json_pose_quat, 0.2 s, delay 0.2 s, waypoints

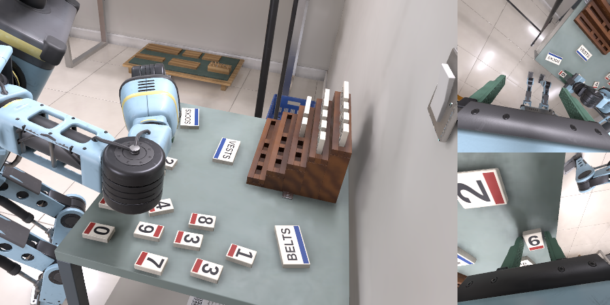R 411 -74 15, 13 34 -93, -93 36 0, 43. L 474 154 384, 0 0 -100, 0 -100 0, 110. Base. Camera 356 -959 594, 22 79 -58, 97 -21 8
{"right": {"position": [0.411, -0.074, 0.015], "rotation": [0.153, -0.555, 0.810, 0.107], "gripper": 0.043}, "left": {"position": [0.474, 0.154, 0.384], "rotation": [0.000, 1.000, 0.001, 0.000], "gripper": 0.110}, "base": [0.000, 0.000, 0.000]}

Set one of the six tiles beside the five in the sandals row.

{"right": {"position": [0.411, -0.074, 0.016], "gripper": 0.023}}
